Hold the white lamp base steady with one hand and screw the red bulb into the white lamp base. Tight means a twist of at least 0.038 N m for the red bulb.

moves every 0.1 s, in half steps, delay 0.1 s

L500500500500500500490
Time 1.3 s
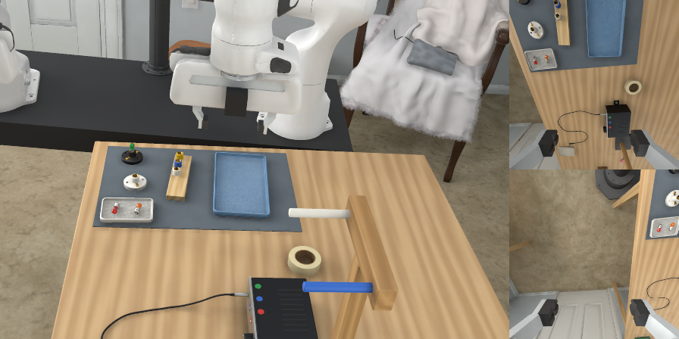C537 R396633460500600500600500500080e368538568 L503636461500600500600500500080e540538565

R505504503 L499500502505504503500
R515512509500500500460 L499502504510510506500
R532524519500500500460 L498506509520520513500
R548536527500502500460 L495508514531530525500
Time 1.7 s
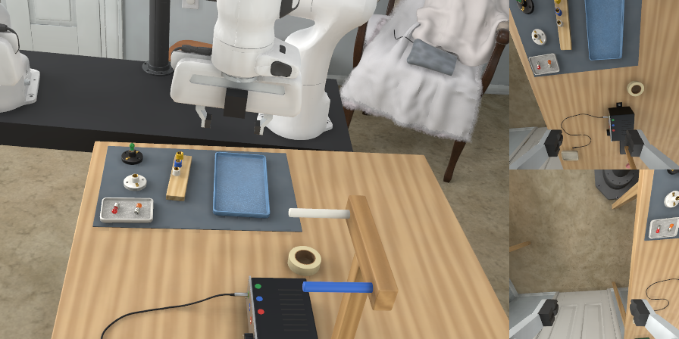C537 R399636462500600500600500500080e368538568 L503637463495599509599506491070e540539563

R565550537 L494510516538538536500
R576560545500502500471 L493512520541544547500
R583564549 L491510523536544561500
R585564548500502500500 L491510521529540571500
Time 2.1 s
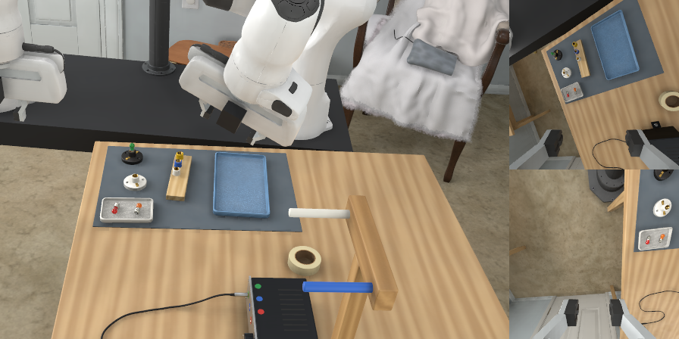C537 R415649471500600500600500498032e372538565 L501639467470586541583545467070e539541552

R585566548 L493510520519534580500
R585566548500502498500 L490510519510526586500
R585566550500502498500 L492506517498516589500
R585566548 L492506517487506592500
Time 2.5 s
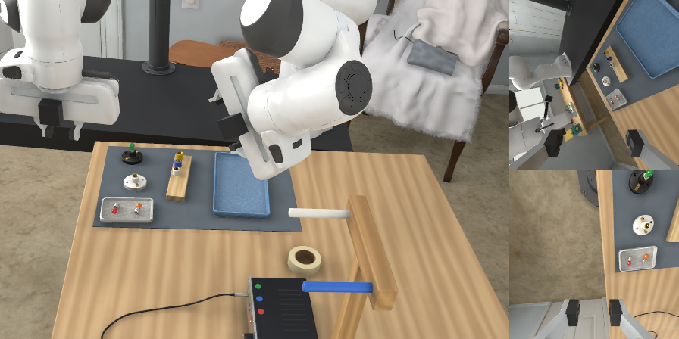C537 R434663483500600500600500496032e378541557 L499641472436552556531585457070e541546540

R582568547500500500500 L494508516474494591500
R580570546500502498500 L494510516465482590500
R573566541 L494508516456472586500
R560560534 L495508514448462579500
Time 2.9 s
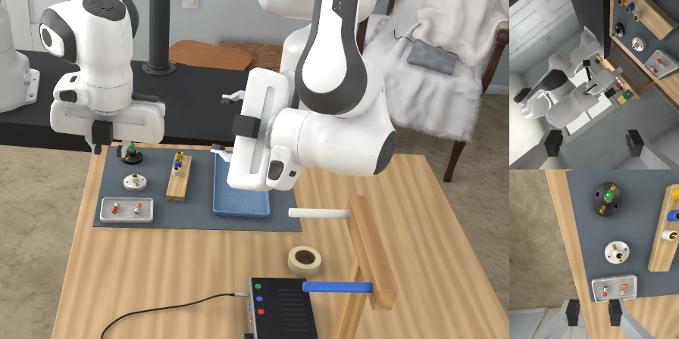C537 R452678493500600500600500494032e387547545 L497643475409510540479572434070e546549534

R544546526 L495508512441452569500
R529530515 L497510511439444559500
R516516506 L497508513442442548500
L499508511449444536500
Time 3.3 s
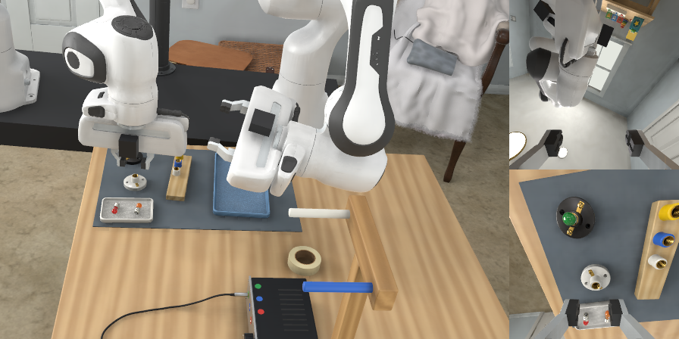C537 R459686497500600500600500494032e393551541 L496644478403476506489522403070e550552530

L500506508461456525500
L500504506475472515500
L500502502488486509500
hold
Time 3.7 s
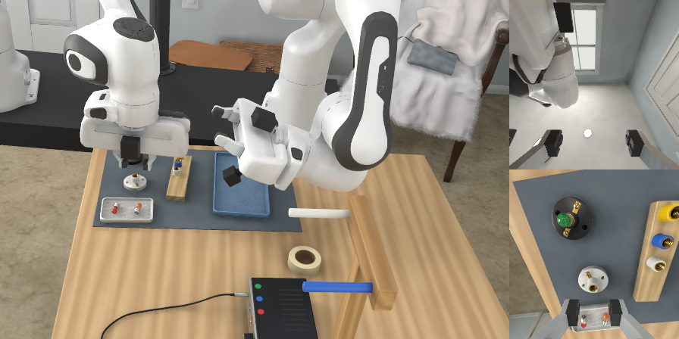C537 R459686497500600500600500495032e393551540 L496645479408463489512500401070e552554527

hold
hold
R500502500
R500510500 L500500500500498500500
R500518500
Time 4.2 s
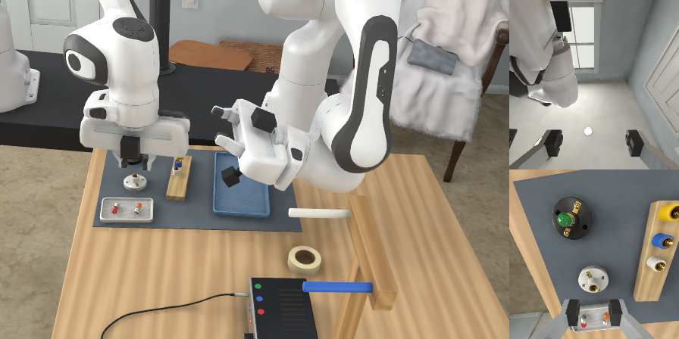C537 R459686497500600500600500495032e393552540 L496645479408462489512500401070e552555526

R498528500
R500532502
R500526502
R500516500
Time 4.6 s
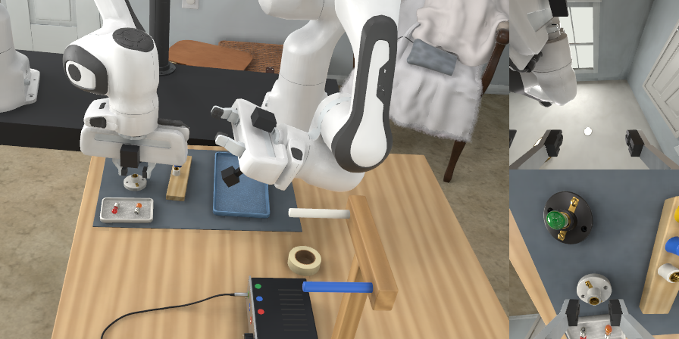C537 R459692497500600500600500495032e396555537 L496645479408462488513500401070e552555526

R500508500
hold
R498500500
R498500499500500500468
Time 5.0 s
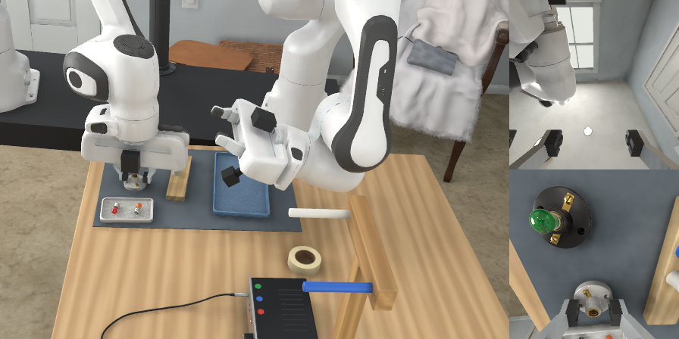C537 R459694497500600500600500495032e397556536 L496645479408462488513500401070e552555526

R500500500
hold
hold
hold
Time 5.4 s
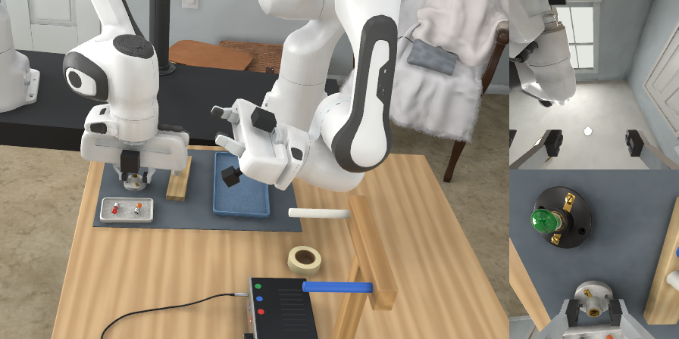C537 R459694497500600500600500495017e397556536 L496645479408462488513500401070e552555526

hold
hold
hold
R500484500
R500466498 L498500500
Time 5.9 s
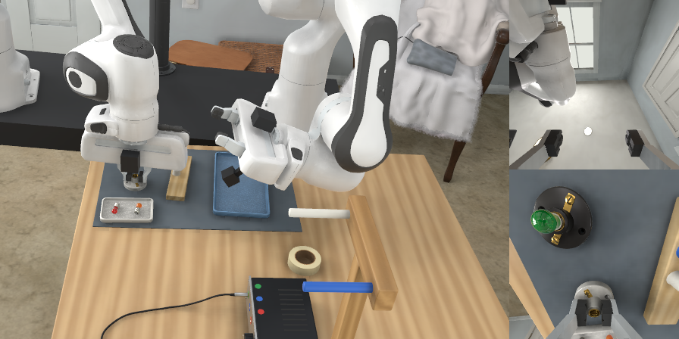C537 R459693497500600500600500495015e396555537 L496645479408462488513500401070e552555526

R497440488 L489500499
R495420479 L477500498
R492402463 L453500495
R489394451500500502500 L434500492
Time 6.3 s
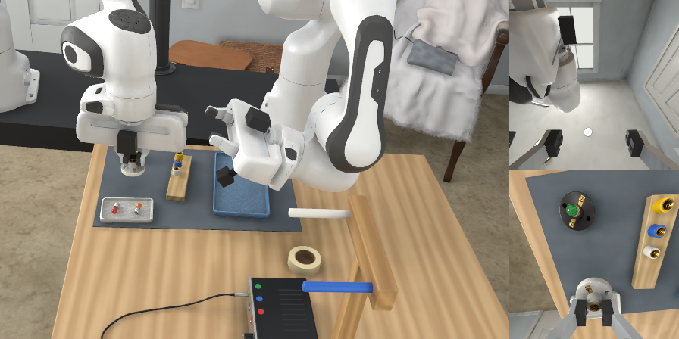C537 R458676493501600500600499495010e389547545 L490645478408462489512500401070e550555526

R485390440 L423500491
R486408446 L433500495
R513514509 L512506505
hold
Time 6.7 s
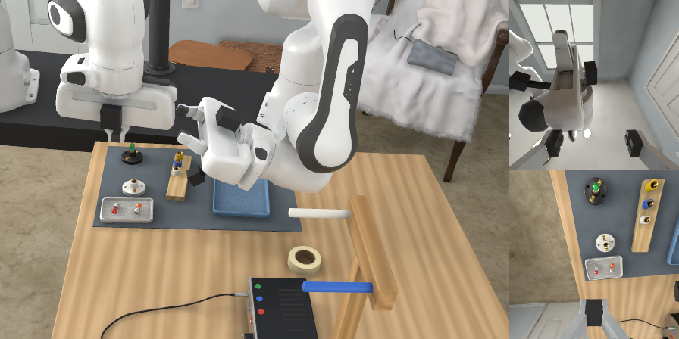C537 R455665486500600499600500496000e385544550 L483645477408462489511501401070e547555525

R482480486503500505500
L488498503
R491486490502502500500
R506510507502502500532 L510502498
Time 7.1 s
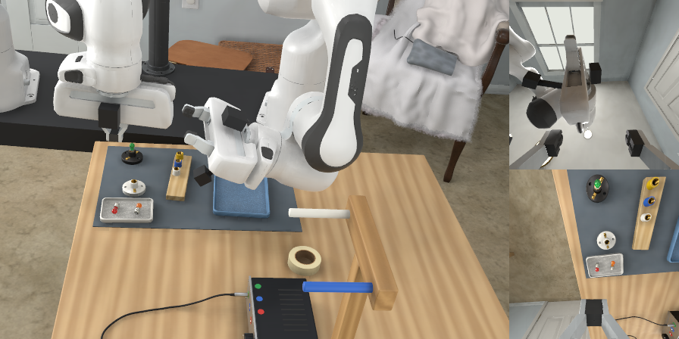C537 R453662484497600500600503497000e384544551 L484645477408462488513500401070e548555526

R500514502 L509500502
R511532512 L523500502
R521558524501500498500 L536500503
R522576527 L534498506
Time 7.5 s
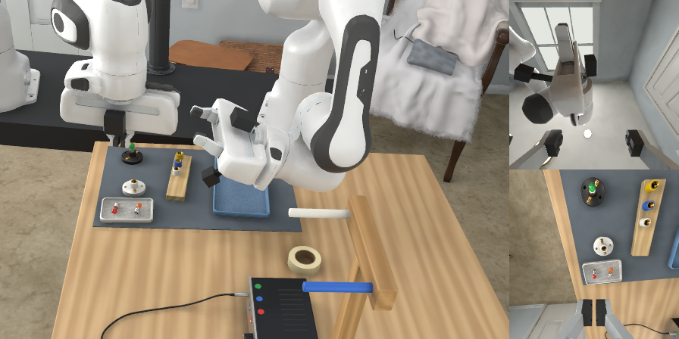C537 R455669487499600501600501496025e386546547 L489645478408462488513500401070e549555526

R522580527501502498500 L532500504
R518574522 L525500502
R509554512 L513500501
R503532505
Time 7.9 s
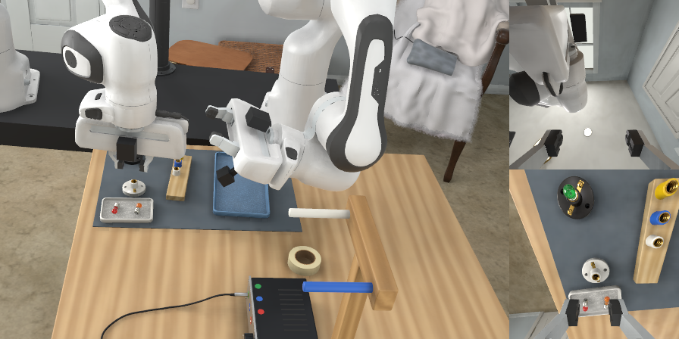C537 R459685492499600502600501495032e392552538 L494645478408462488513500401070e551554527

R500512500
hold
hold
R500500500
R503500503
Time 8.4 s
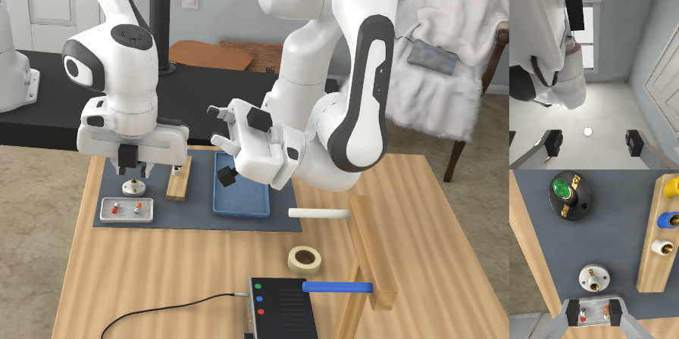C537 R459686492500600502600500495032e393553538 L494645479408462488513500401070e551555526

R504500509
R505498513
R505498511
R502500508
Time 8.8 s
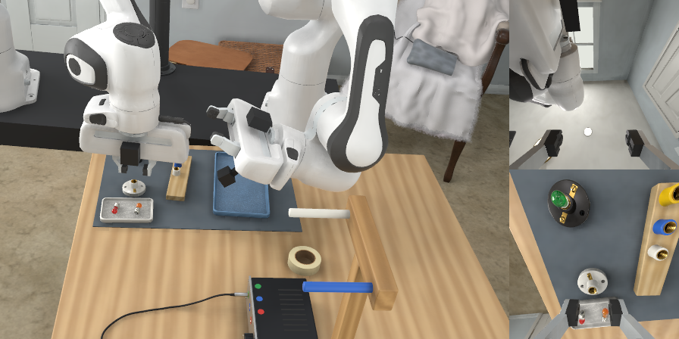C537 R460686494500600502600500495032e393553538 L494645479408462488513500401070e551555526

hold
R500500500
hold
R500502500
R500510500
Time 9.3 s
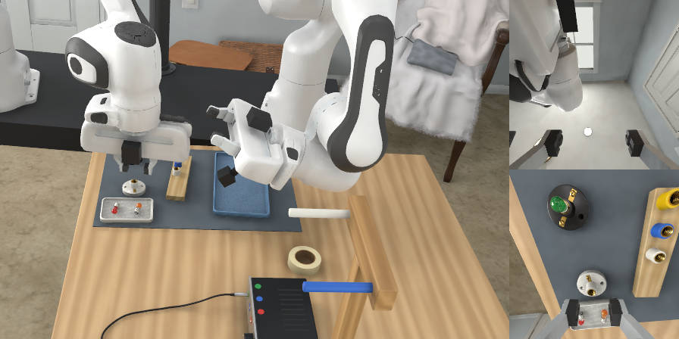C537 R460686494500600502600500495032e393553538 L494645479408462488513500401070e551555526

R500518500
R500528500
R498534500
R498528500
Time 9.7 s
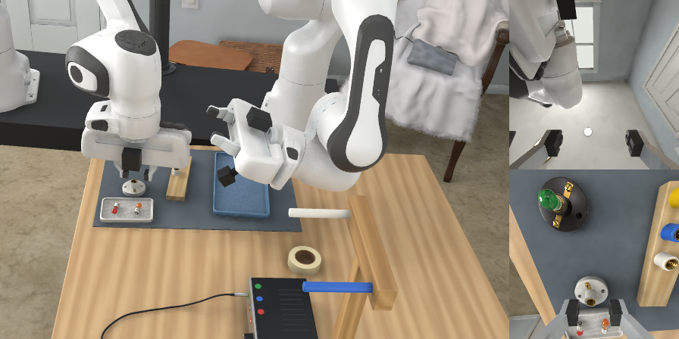C537 R460692494500600502600501495032e396556535 L494645478408462488513500401070e551555526

R500516500
R502506500
hold
hold
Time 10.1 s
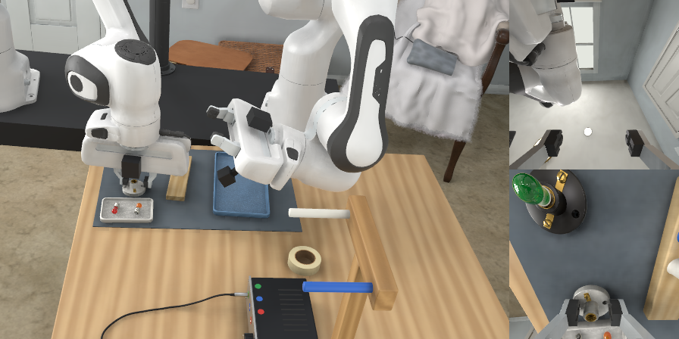C537 R460694494500600502600501495032e397557534 L494645479408462488513500401070e551555526

R500500500500500498468
hold
hold
hold
hold
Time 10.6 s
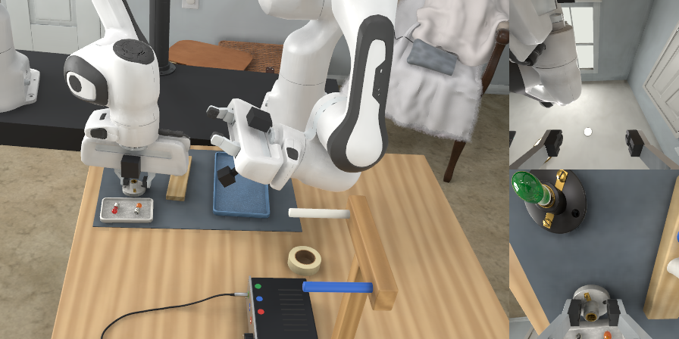C537 R460694494501600502600500495015e397557534 L494645479408462488513500401070e551555526

hold
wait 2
R500486500
R500468500
R498442492
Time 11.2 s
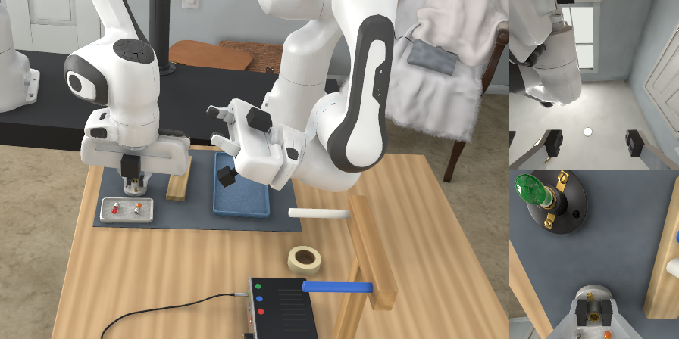C537 R460692494501600502600500495015e395555536 L494645478408462488513500401070e551555526

R495422481
R492404469 L492500500
R487394458 L481500499
R485388448 L462500495
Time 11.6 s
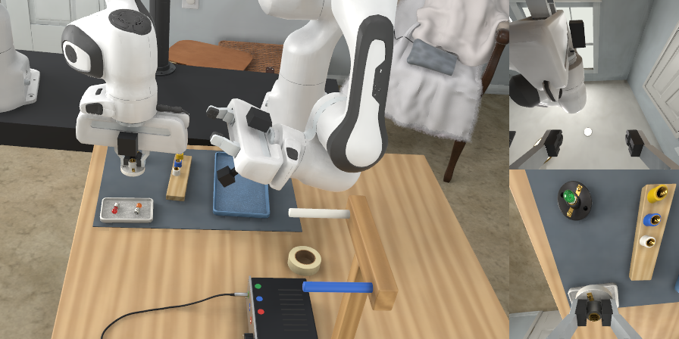C537 R458674489501600501600499495015e387547545 L493645478408462488513500401070e551555526

R484392444 L444500492
R485404448 L430502491
R487418456 L423500491
R490440470 L419500490
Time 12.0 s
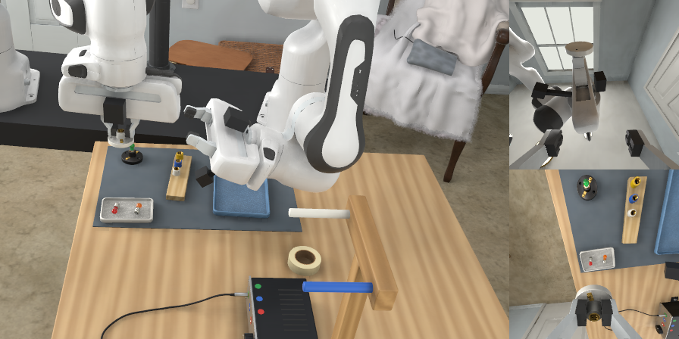C537 R455652478501600502600499495015e382543552 L480645477408462489512500401070e545556525

R493464481 L419500492
R498484490 L426502492
L433500490
L442500492
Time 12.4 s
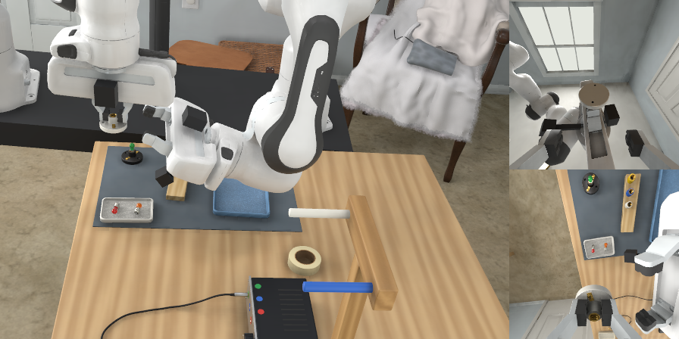C537 R454645474500600502600500495015e381542553 L462645474408462489512500401070e539558523

L451500496
L468502496
L481502497
L491500498
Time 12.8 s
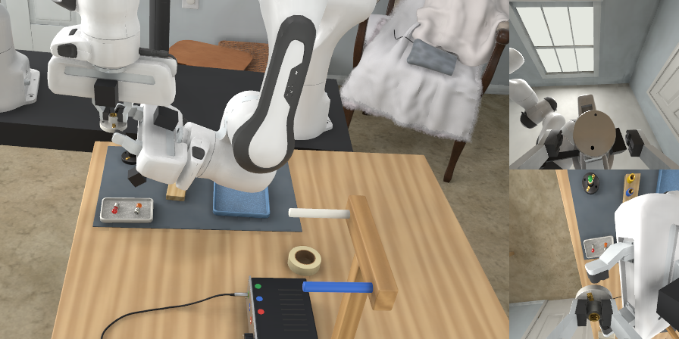C537 R454645474500600502600500495015e381542553 L453645473408462489512500401070e536559522

hold
L500500500
hold
L500500500500500500460
L504500499500500500460
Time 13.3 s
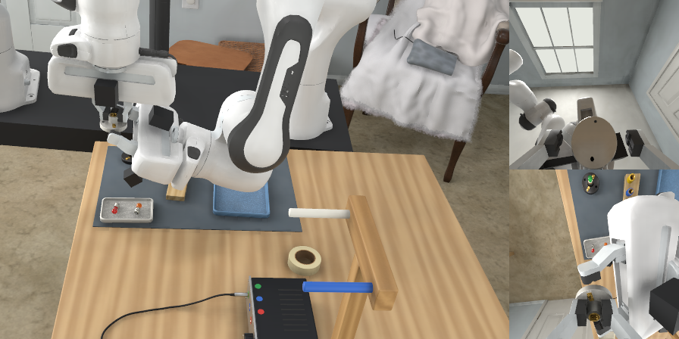C537 R454645474500600502600500495015e381542553 L452645473408462488513500401070e536559522

L508498498500500500460
L506498499500500500460
L501500498500500500460
R498502500 L501500498500500500490
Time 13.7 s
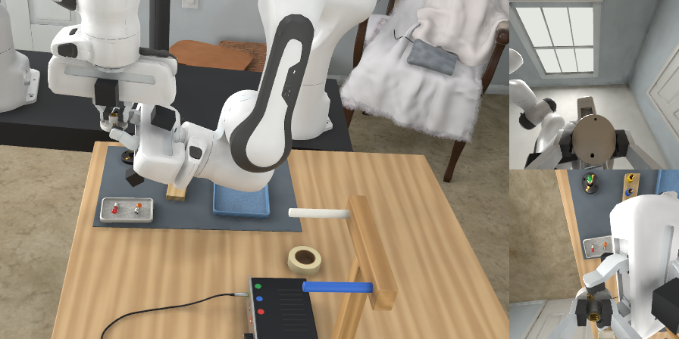C537 R454645474501600501600499495015e381542553 L453645473408462489512500401044e536559522

L502500500500500500490
L502500500500500500490
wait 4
R498502500500500502511
hold
hold
hold
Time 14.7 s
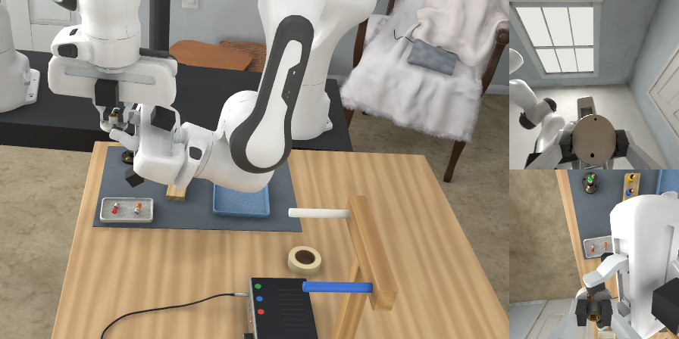C537 R454645474500600502600500495026e381542553 L453645473408462488512500401044e536559522

R500500500
hold
R500498500
R500492500
R500484500
R498478499 L502500501
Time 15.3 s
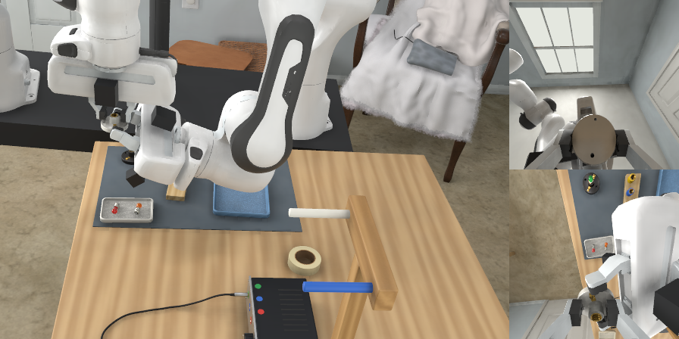C537 R454644474500600502600500495026e381542554 L453645473408462489512500401044e536559522

R487476497 L513500501
R474476496 L530500503
R464488497500500500489 L547500506
R455506495 L566500508
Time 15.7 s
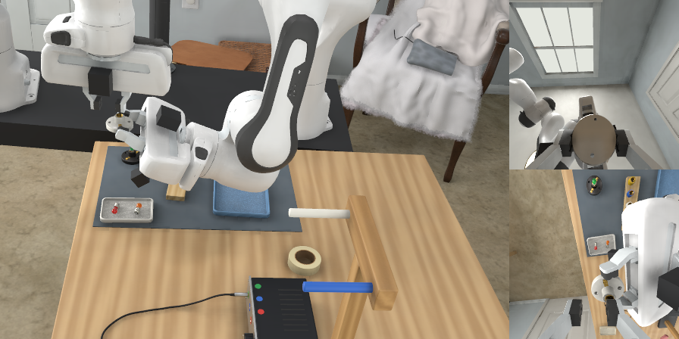C537 R450639474500600501600500495026e378541558 L458645474408462488513500401044e539557523

R453532495 L581500508498500500500
R460558496 L589500510
R475582500 L592500511
R495596503 L594500511
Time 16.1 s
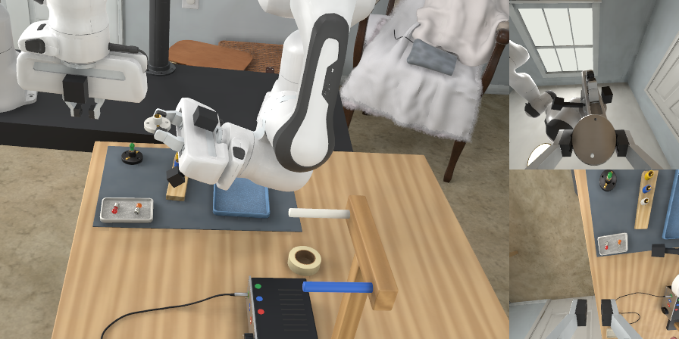C537 R441648473500600502600500495015e378541555 L476645476408463488513500401044e546555525

R518600506 L585500511
R537600509 L574500508
R546596511 L557500506
R550590510 L538500505
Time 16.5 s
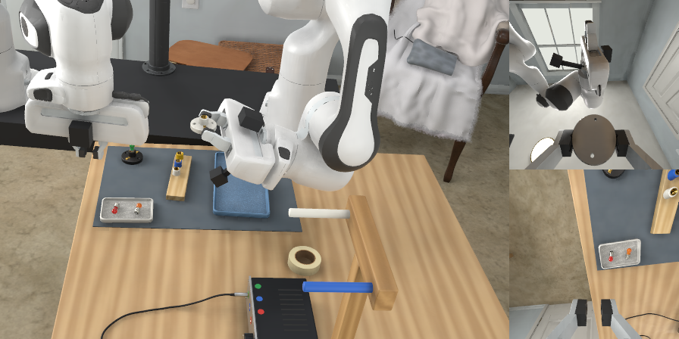C537 R446670474500600502600501495015e385548541 L494645478408463488513500401044e552554527

R543580506 L521500503
R530570505
R517552504
R509532502
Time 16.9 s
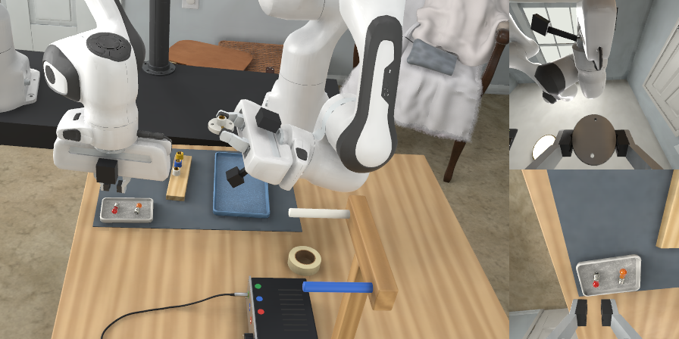C537 R453687476499600502600501494015e392557531 L498645479408462488513499401044e553555527

R502516500
hold
hold
hold
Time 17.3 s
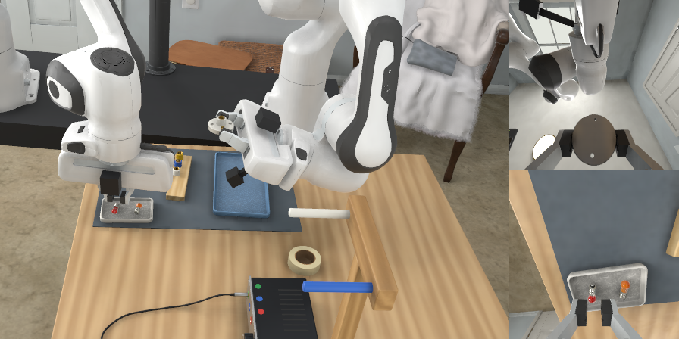C537 R454690476500600502600500495015e393558530 L498645479408462489513499401044e553555527

R500508500500502500500
R500516498500506500500
R500522498
R502524500500502500500
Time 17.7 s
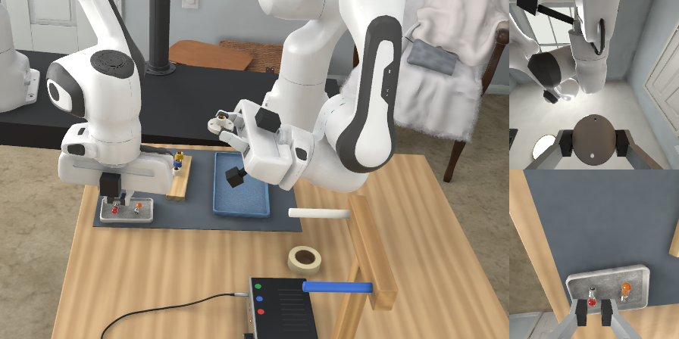C537 R454693476500600502600500492015e394559529 L498645479408462489513499401044e553555527

R502520500
R500514500
hold
hold
